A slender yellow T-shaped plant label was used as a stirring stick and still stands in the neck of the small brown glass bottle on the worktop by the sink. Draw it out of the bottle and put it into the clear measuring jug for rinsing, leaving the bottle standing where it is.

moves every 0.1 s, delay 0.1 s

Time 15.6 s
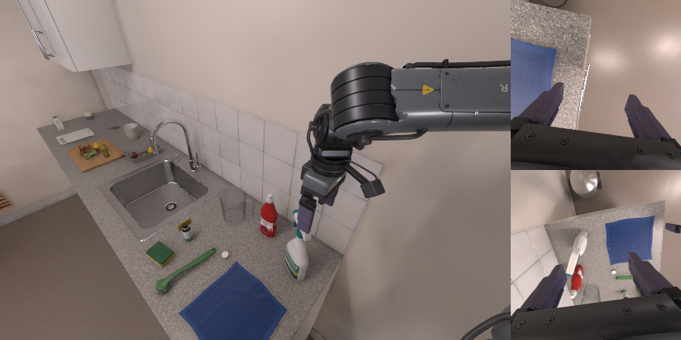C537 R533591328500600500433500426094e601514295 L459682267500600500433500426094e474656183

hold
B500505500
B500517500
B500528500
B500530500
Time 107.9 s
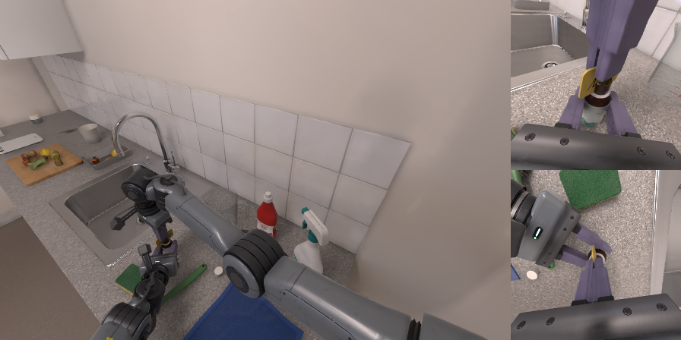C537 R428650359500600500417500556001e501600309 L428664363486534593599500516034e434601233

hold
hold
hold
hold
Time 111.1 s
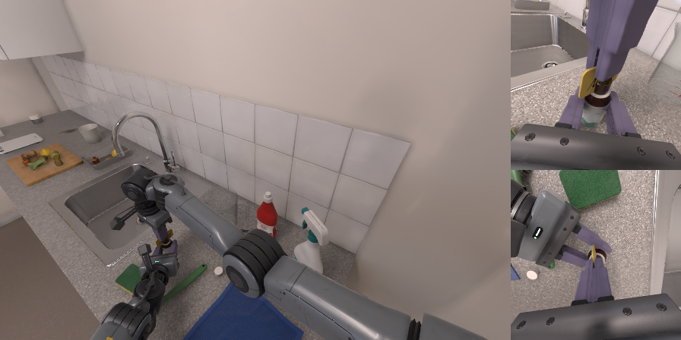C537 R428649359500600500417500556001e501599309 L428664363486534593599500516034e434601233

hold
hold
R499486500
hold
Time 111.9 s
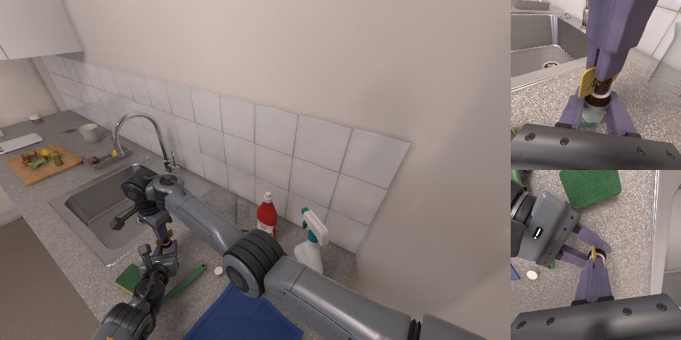C537 R428649359500600500417500556001e501599309 L428664363485534593599500516034e434601233

hold
hold
hold
hold
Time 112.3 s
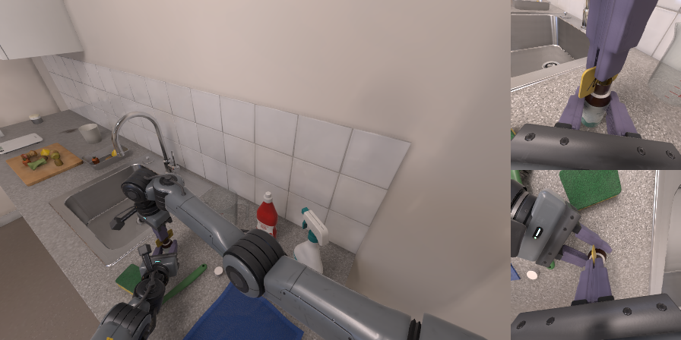C537 R428649359500600500417500556001e501599309 L428664363485534593599500516034e434601233

hold
hold
hold
hold
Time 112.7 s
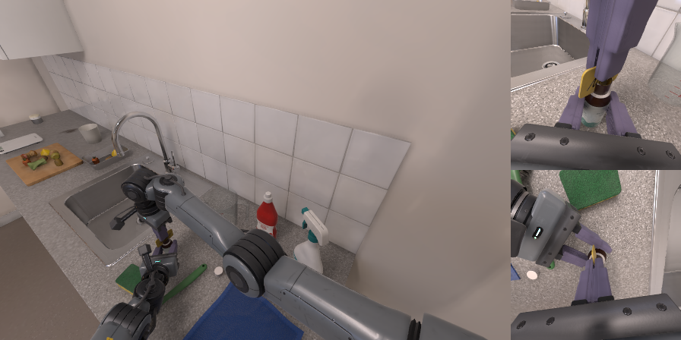C537 R428649359500600500417500556001e501599309 L428664363485534593599500516034e434601233

hold
hold
hold
hold
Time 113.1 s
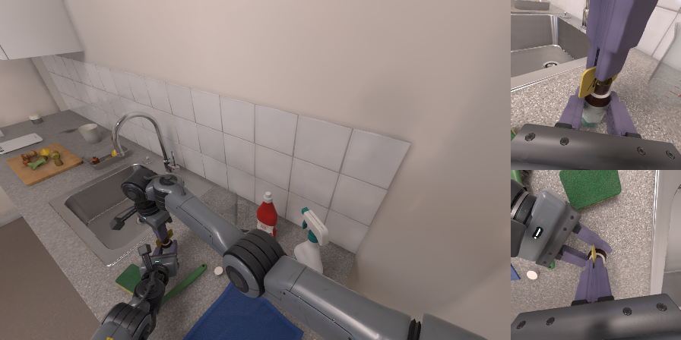C537 R428649359500600500417500556001e501599309 L428664363485534593599500516034e434601233

hold
hold
hold
hold
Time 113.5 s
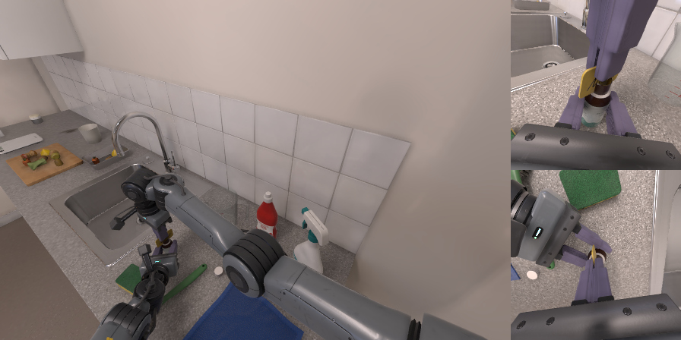C537 R428649359500600500417500556001e501599309 L428664363485534593599500516034e434601233

hold
hold
hold
hold
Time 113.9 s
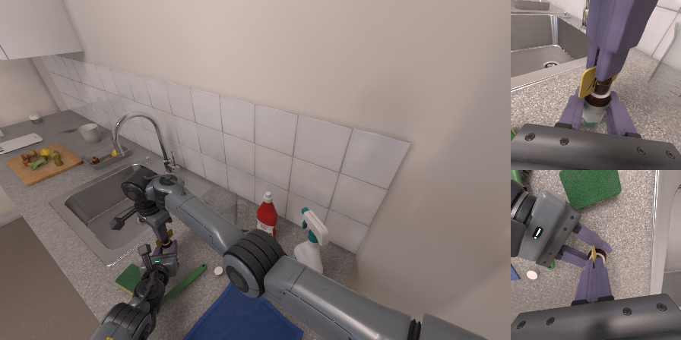C537 R428649359500600500417500556001e501599309 L428664363485534593599500516034e434601233

hold
hold
hold
hold
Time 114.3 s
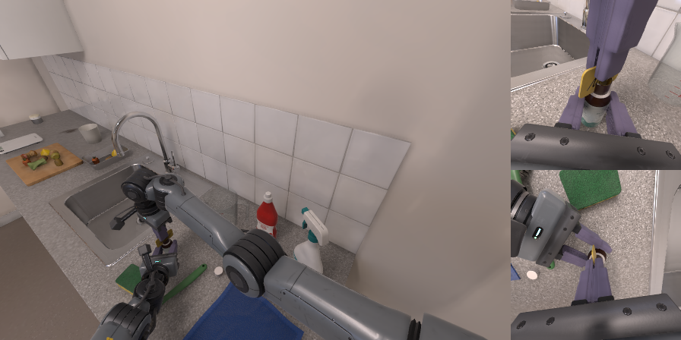C537 R428649359500600500417500556001e501599309 L428664363485534593599500516034e434601233

hold
hold
hold
hold
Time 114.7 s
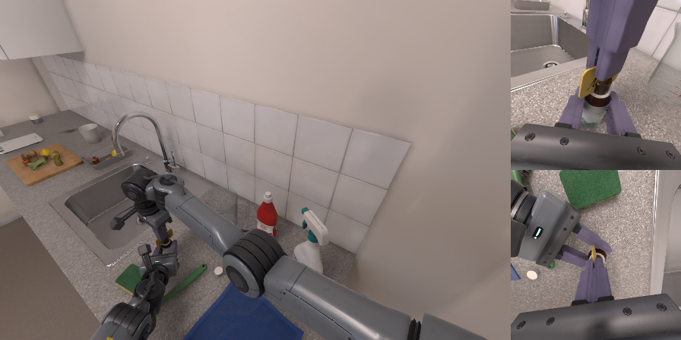C537 R428649359500600500417500556001e501599309 L428664363485534593599500516034e434601233

hold
hold
hold
hold
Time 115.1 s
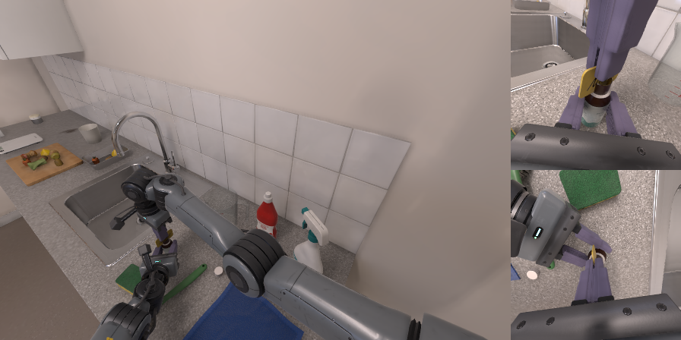C537 R428649359500600500417500556001e501599309 L428664363485534593599500516034e434601233

hold
hold
hold
hold
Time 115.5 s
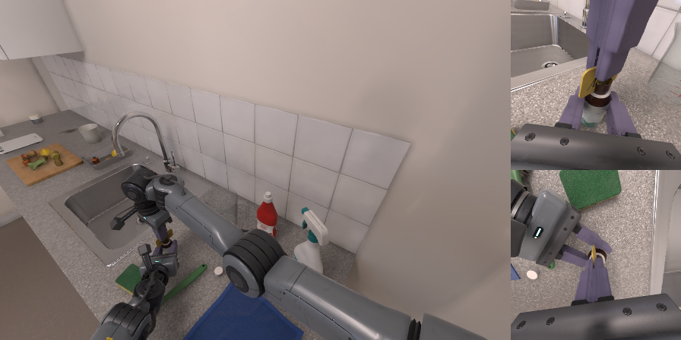C537 R428649359500600500417500556001e501599309 L428664363486535593599500515034e434600233

hold
hold
hold
hold
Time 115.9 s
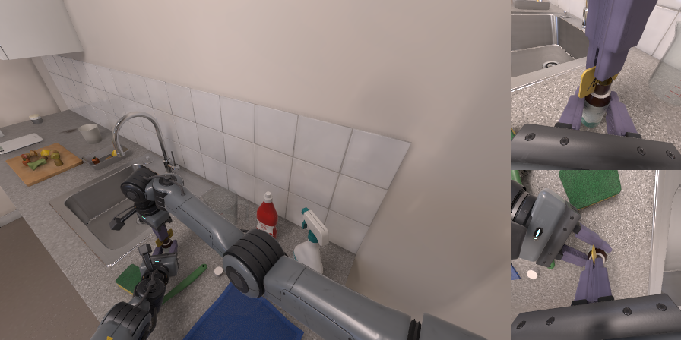C537 R428649359500600501417500556001e501599309 L428664363485535593599500516034e434600233

hold
hold
hold
hold
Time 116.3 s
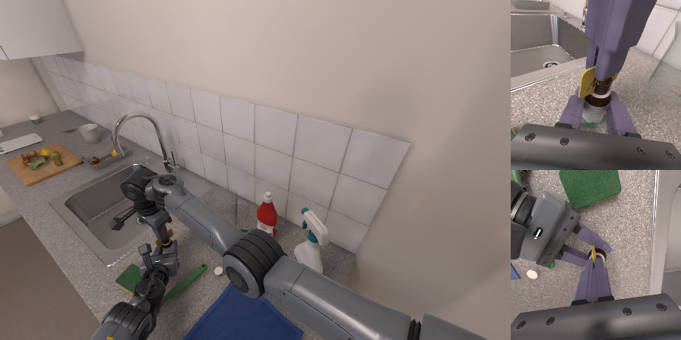C537 R428649359500600501417500556001e501599309 L428664363485535593599500516034e434600233

hold
hold
hold
hold
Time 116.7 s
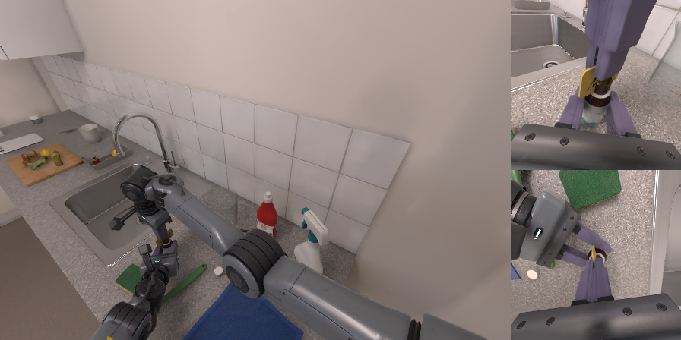C537 R428649359500600501417500556001e501599309 L428664363485535593599500516034e434600233

hold
hold
hold
hold
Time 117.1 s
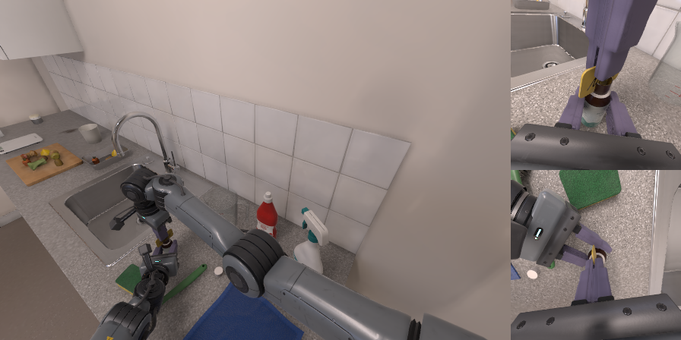C537 R428649359500600501417500556001e501599309 L428664363485535593599500516034e434600233

hold
hold
hold
hold
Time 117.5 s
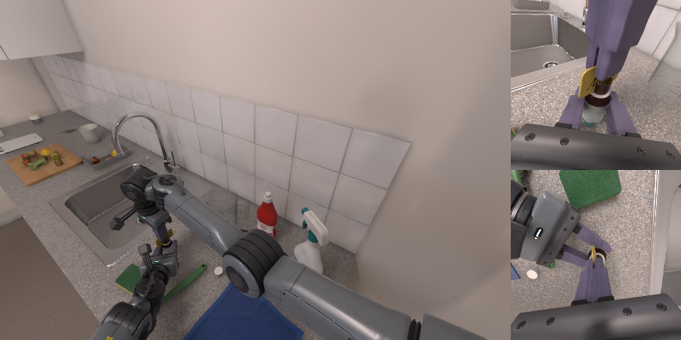C537 R428649359500600501417500556001e501599309 L428664363485535593599500516034e434600233

hold
hold
hold
hold
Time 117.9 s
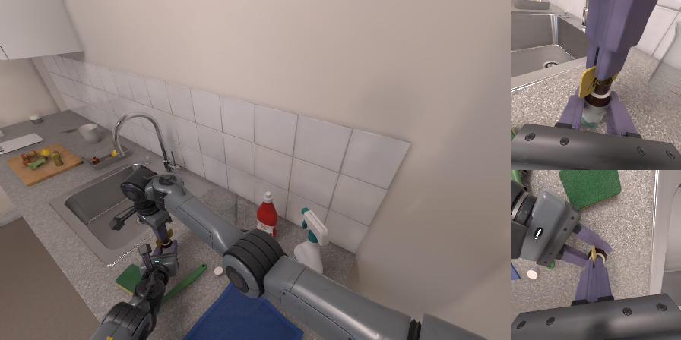C537 R428649359500600500417500556001e501599309 L428664363485535593599500516034e434600233

hold
hold
hold
hold
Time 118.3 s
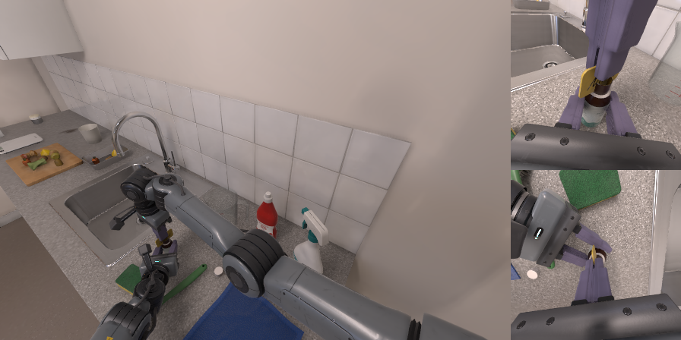C537 R428649359500600500417500556001e501599309 L428664363485535593599500516034e434600233

hold
hold
hold
hold
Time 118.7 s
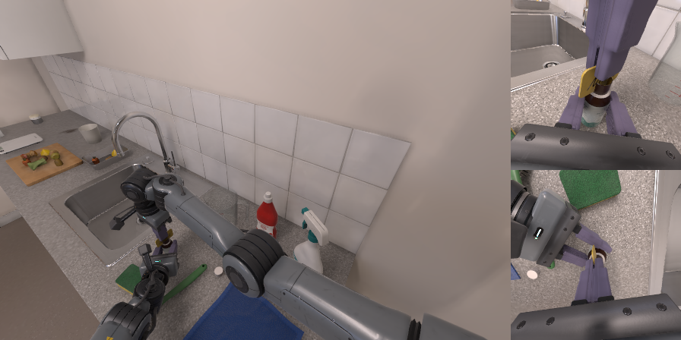C537 R428649359500600500417500556001e501599309 L428664363485535593599500516034e434601233

hold
hold
hold
hold
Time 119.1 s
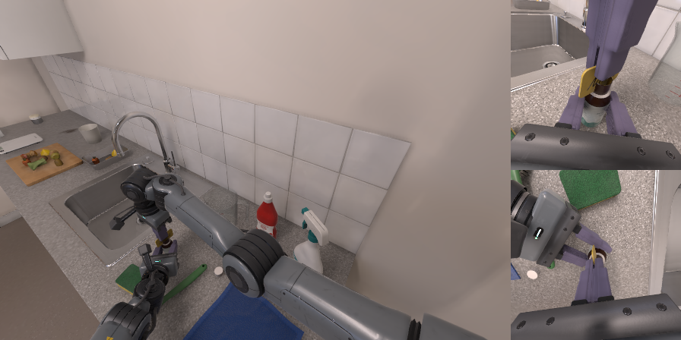C537 R428649359500600500417500556001e501599309 L428664363485535593599500516034e434601233

hold
hold
hold
hold
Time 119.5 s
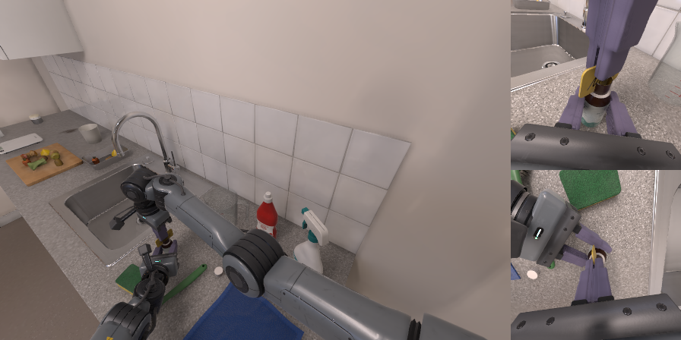C537 R428649359500600500417500556001e501599309 L428664363485535593599500516034e434601233

hold
hold
hold
hold
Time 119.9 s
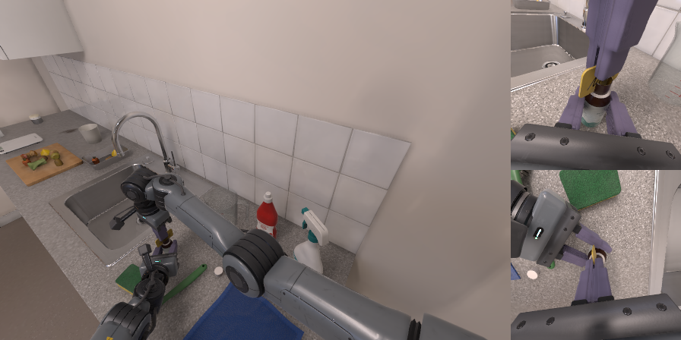C537 R428649359500600500417500556001e501599309 L428664363485535593599500516034e434601233

hold
hold
hold
hold
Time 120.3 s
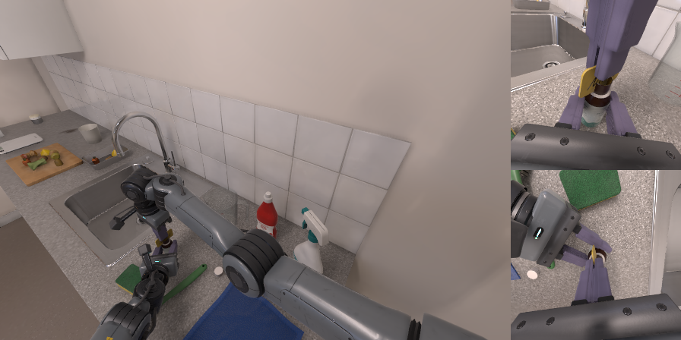C537 R428649359500600500417500556001e501599309 L428664363485535593599500516034e434601233

hold
hold
R500487500
hold
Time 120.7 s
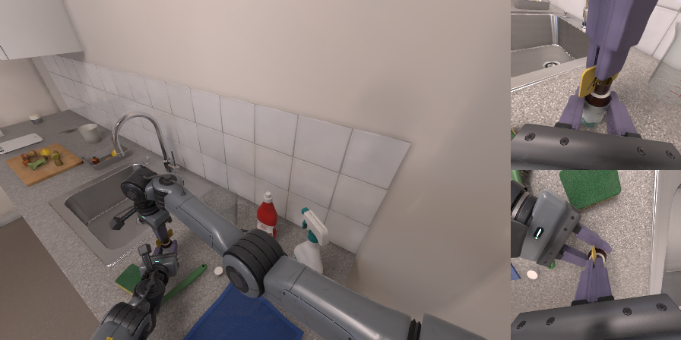C537 R428649359500600500417500556001e501599309 L428664363485535593599500516034e434601233

R499487500
hold
hold
hold
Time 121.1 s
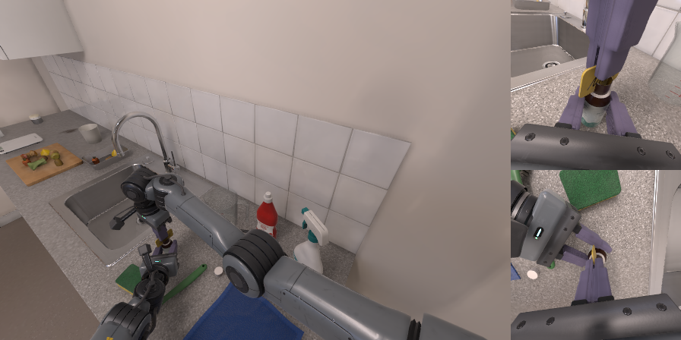C537 R428649359500600500417500556001e501599309 L428664363485535593599500516034e434601233

hold
hold
hold
hold
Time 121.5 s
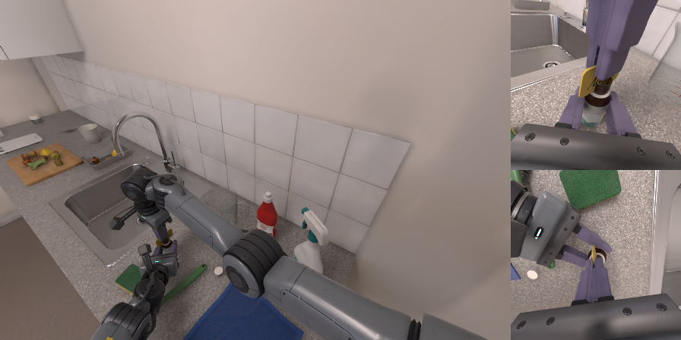C537 R428649359500600500417500556001e501599309 L428664363485534593599500516034e434601233

hold
hold
hold
hold
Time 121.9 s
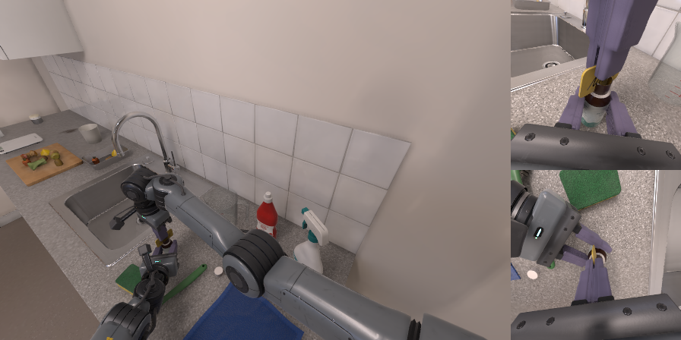C537 R428649359500600500417500556001e501599309 L428664363485534593599500516034e434601233

hold
hold
hold
hold
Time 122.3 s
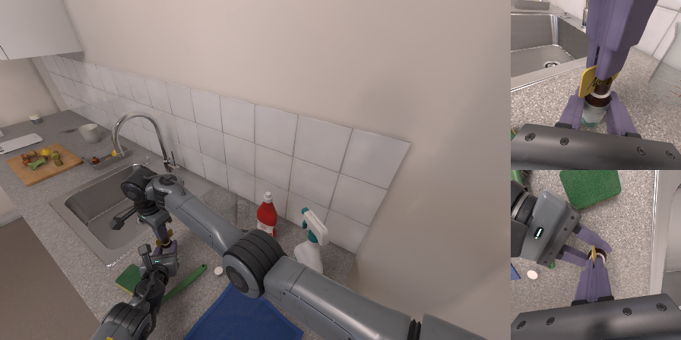C537 R428649359500600500417500556001e501599309 L428664363485534593599500516034e434601233

hold
hold
hold
hold
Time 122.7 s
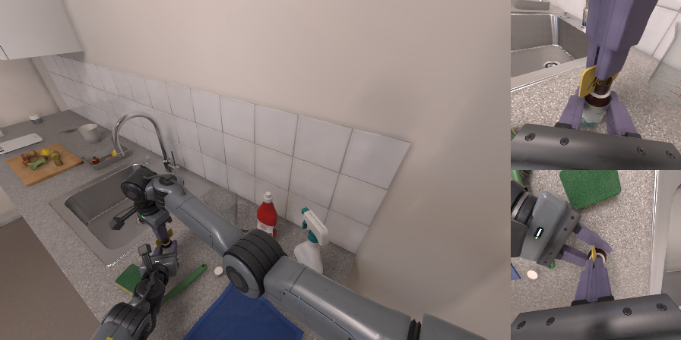C537 R428649359500600500417500556001e501599309 L428664363485534593599500516034e434601233

hold
hold
hold
hold
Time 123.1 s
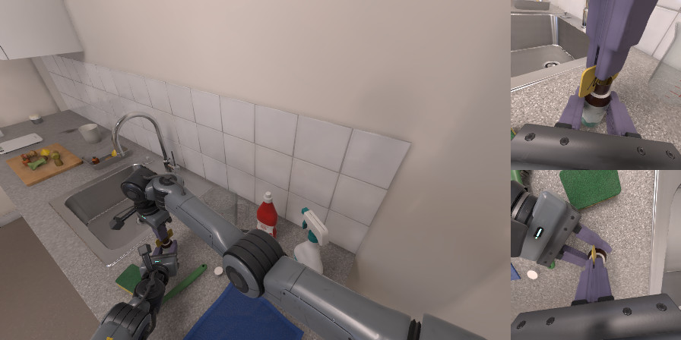C537 R428649359500600500417500556001e501599309 L428664363485534593599500516034e434601233

hold
hold
hold
hold
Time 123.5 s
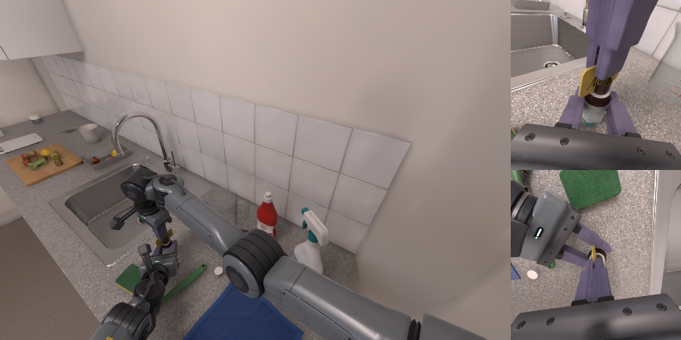C537 R428649359500600500417500556001e501599309 L428664363485534593599500516034e434601233

hold
hold
hold
hold
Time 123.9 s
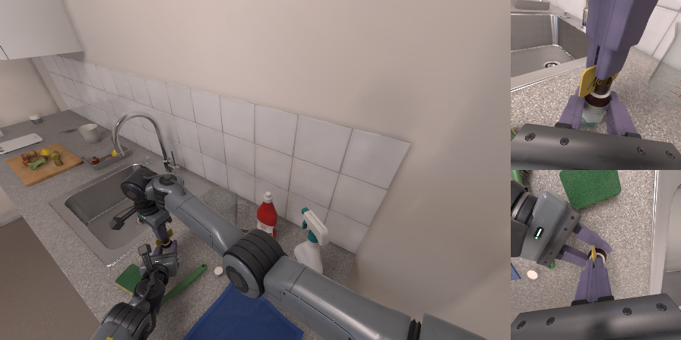C537 R428649359500600500417500556001e501599309 L428664363485534593599500516034e434601233

hold
R499486500
hold
hold
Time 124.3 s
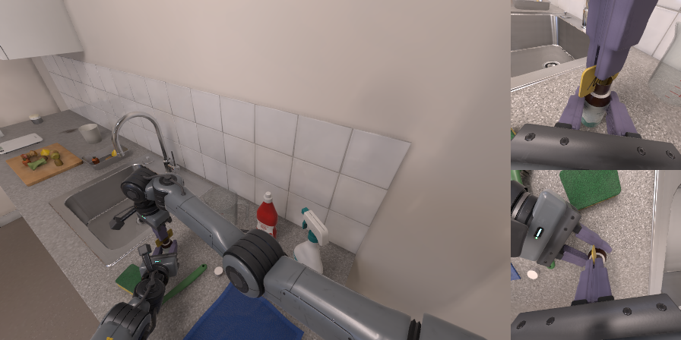C537 R428649359500600500417500556001e501599309 L428664363485534593599500516034e434601233

hold
hold
hold
hold
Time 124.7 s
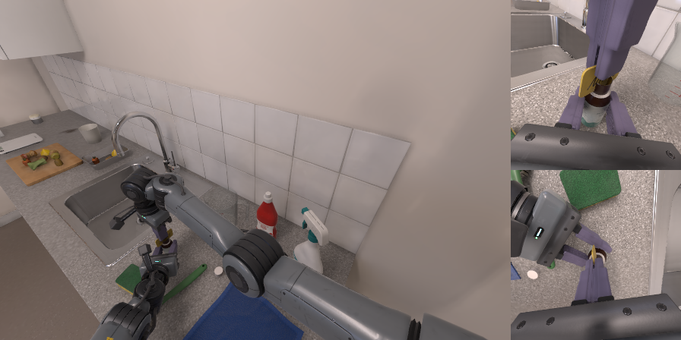C537 R428649359500600500417500556001e501599309 L428664363485534593599500516034e434601233

hold
hold
hold
hold
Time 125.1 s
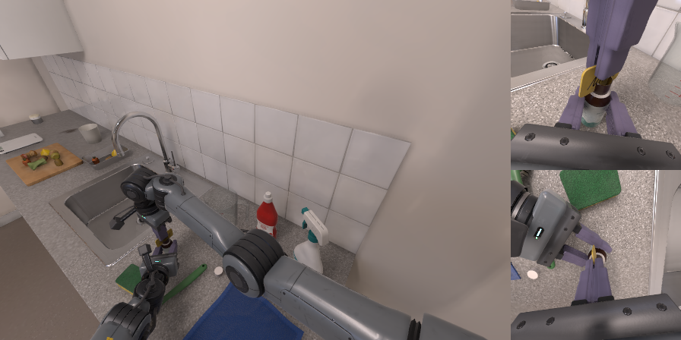C537 R428649359500600500417500556001e501599309 L428664363485534593599500516034e434601233

hold
hold
hold
hold
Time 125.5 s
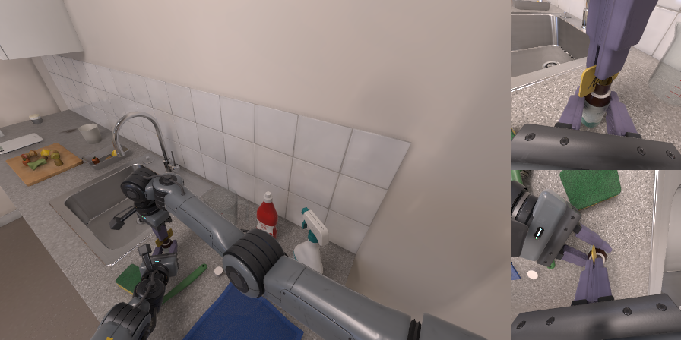C537 R428649359500600500417500556001e501599309 L428664363485534593599500516034e434601233

hold
hold
hold
hold
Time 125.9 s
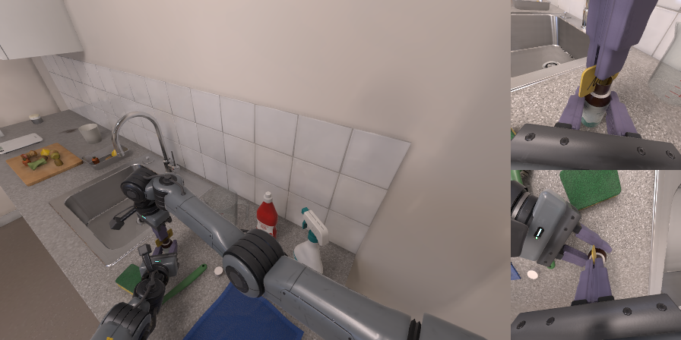C537 R428649359500600500417500556001e501599309 L428664363485534593599500516034e434601233

hold
hold
hold
hold
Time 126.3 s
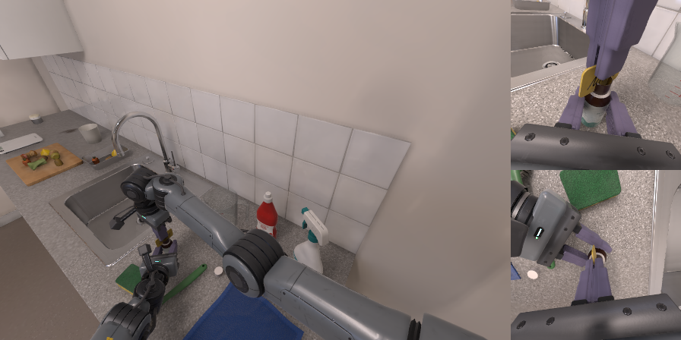C537 R428649359500600500417500556001e501599309 L428664363485534593599500516034e434601233

hold
hold
hold
hold
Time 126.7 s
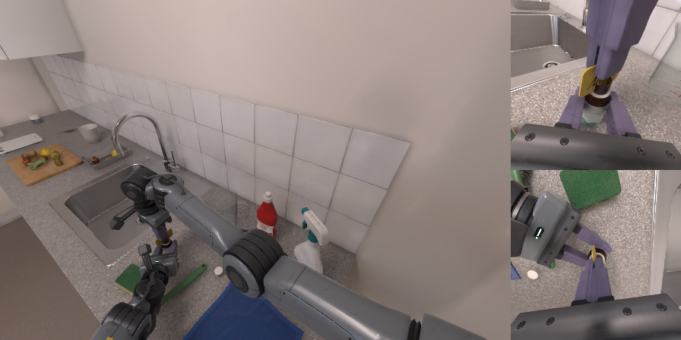C537 R428649359500600500417500556001e501599309 L428664363485534593599500516034e434601233

hold
hold
hold
hold
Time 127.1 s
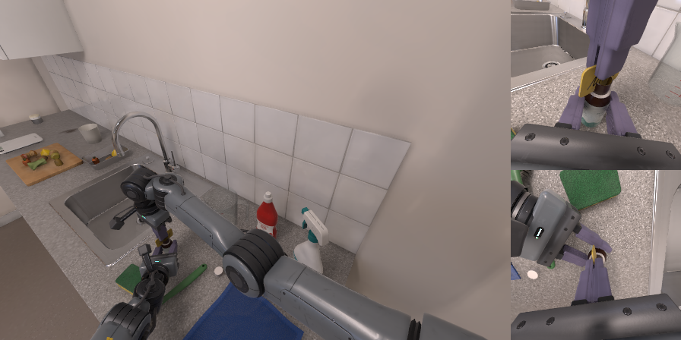C537 R428649359500600500417500556001e501599309 L428664363485534593599500516034e434601233

hold
hold
hold
hold
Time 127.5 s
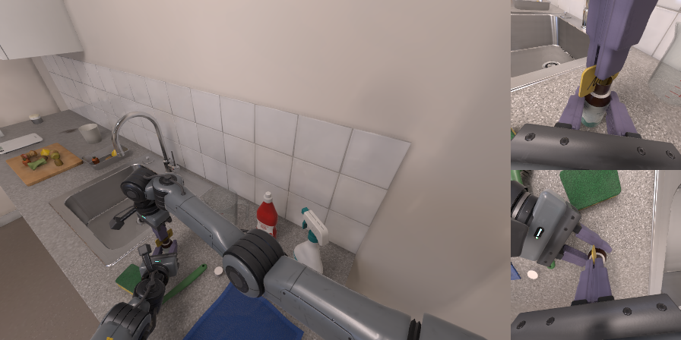C537 R428649359500600500417500556001e501599309 L428664363485534593599500516034e434601233

hold
hold
hold
hold
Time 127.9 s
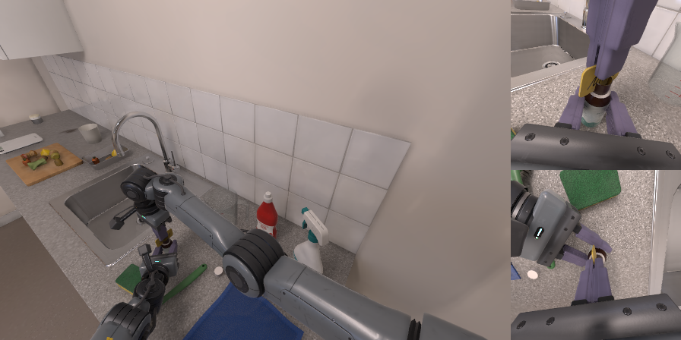C537 R428649359500600500417500556001e501599309 L428664363485534593599500516034e434601233

hold
hold
hold
hold
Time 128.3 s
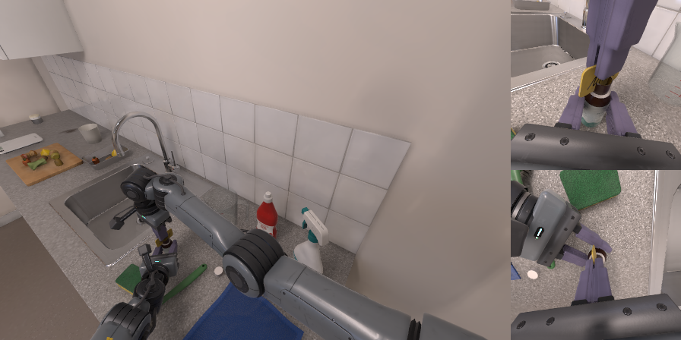C537 R428649359500600500417500556001e501599309 L428664363485534593599500516034e434601233

hold
hold
hold
hold
